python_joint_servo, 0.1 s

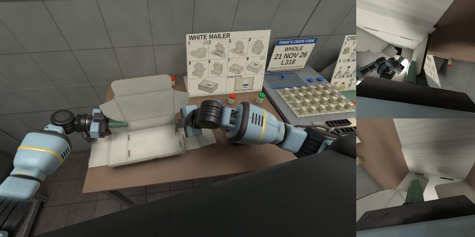R joints 61 39 -61 113 36 -66 -30, 507 -120 853, 49 31 -81, -86 3 -51, 0. L joints 62 22 -36 57 109 -77 -89, 567 101 863, -3 -94 -33, 100 -3 -1, 3. Torso joints 458. Base. Head -15 52. Camera 154 -19 1367, 60 -16 -79, -26 -97 0
right.servo_j([1.062, 0.687, -1.061, 1.971, 0.634, -1.160, -0.516])
right.gripper.move(0.000)
left.servo_j([1.081, 0.376, -0.630, 0.987, 1.904, -1.336, -1.552])
left.gripper.move(0.003)
torso.move(0.458)
base.move(0.000, 0.000, 0.000)
head.move(-0.262, 0.906)

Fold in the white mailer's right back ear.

right.servo_j([1.155, 0.487, -1.115, 1.838, 0.548, -1.354, -0.450])
left.servo_j([1.077, 0.377, -0.629, 0.994, 1.901, -1.327, -1.553])
left.gripper.move(0.000)
